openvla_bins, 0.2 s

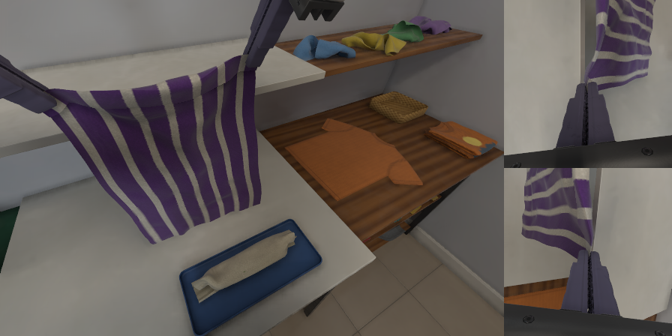R 3 -177 337, -34 29 90, -35 -92 16, 3. L -245 -81 241, -7 17 98, 52 85 -11, 3. Base. Head -10 45. Camera 1373, 0 -71 -71

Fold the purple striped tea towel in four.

128 128 128 128 128 128 0 128 128 128 128 128 128 0 128 128 128 128 128
